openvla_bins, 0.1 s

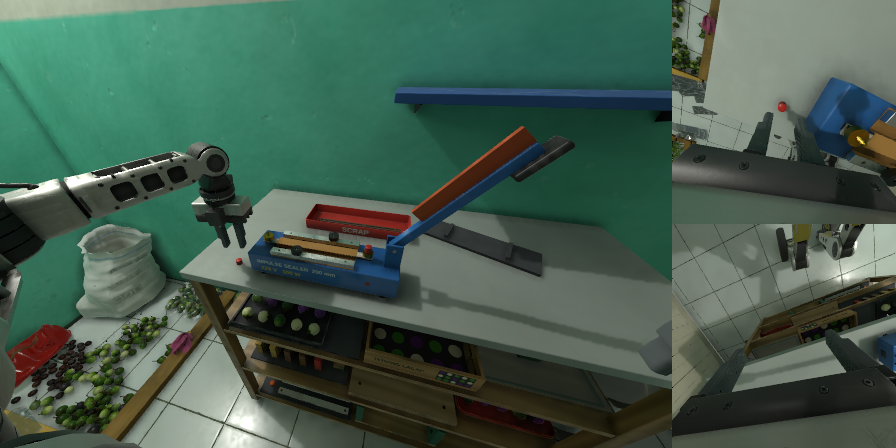R 338 127 175, 0 83 56, -93 -21 31, 110. L -255 46 562, 0 83 56, 100 3 -5, 31. Base. Camera 424, 0 -83 -56

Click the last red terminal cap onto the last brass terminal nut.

128 128 128 128 128 128 255 127 134 132 128 128 128 72 128 128 128
